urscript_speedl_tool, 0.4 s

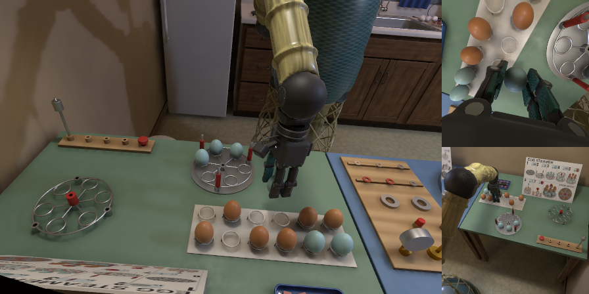R 163 439 422, 0 100 -1, -16 1 99, 41. Base. Camera 541, 4 62 78, 100 -6 0

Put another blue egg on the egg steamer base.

speedl(in_tool([0.051, 0.207, -0.053, 0.00, 0.00, -0.49]), a=5)
rq_move(167)
set_base([0.000, 0.000, 0.000])
